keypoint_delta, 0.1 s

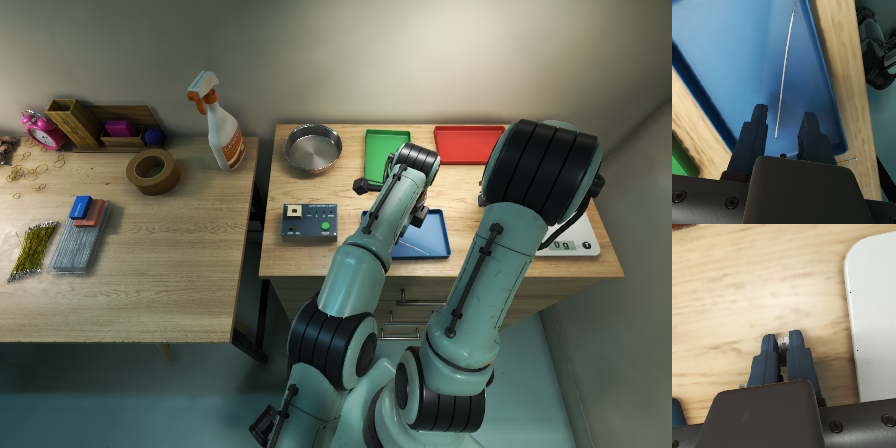R 361 698 450, 0 94 34, 100 0 -1, 11. L 131 666 348, 2 100 0, -50 0 -86, 30. Camera 714, 0 88 48, 100 0 0

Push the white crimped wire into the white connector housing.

R500502500505500500496500500 L500500500501501501500501501
